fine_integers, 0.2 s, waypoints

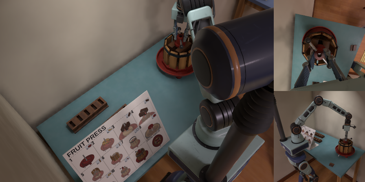R 495 -326 997, 0 0 -100, -90 -44 0, 35. Base. Camera -132 437 1919, 47 -33 -82, -66 -75 -7
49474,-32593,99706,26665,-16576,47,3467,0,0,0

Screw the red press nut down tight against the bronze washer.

49437,-32686,99706,23830,-20436,41,0,-10,-12,1
